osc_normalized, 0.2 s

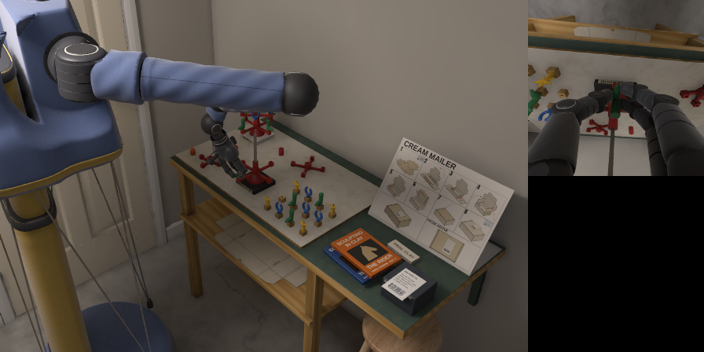R 579 -116 102, 37 7 -93, -19 98 -1, 7, tips 0 -16 177, 15 14 177, -15 14 178. Base. Camera -224 -1682 1300, 42 71 -57, 86 -51 -1

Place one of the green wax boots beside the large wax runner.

[0.000, 0.000, 0.000, 0.000, 0.000, 0.000, 0.88, 0.000, -0.049, 0.016, 0.000, 0.035, 0.010, 0.000, 0.045, 0.013, 0.000, 0.000, 0.000]
